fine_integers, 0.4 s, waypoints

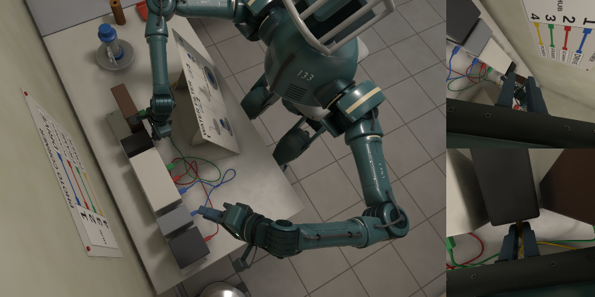R 523 -164 59, 24 -3 -97, -12 -99 0, 10. L 566 206 352, 43 -72 -55, 21 -52 83, 19. Base. Camera 643 289 1134, -26 -23 -94, -80 59 7
52273,-16439,5886,30940,-1880,3769,951,56598,20595,35205,21220,4925,3564,1870,0,0,0

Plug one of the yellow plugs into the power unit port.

53087,-16600,5987,30963,-1945,3908,0,56687,20584,35143,21258,4963,3530,1870,30,56,-5
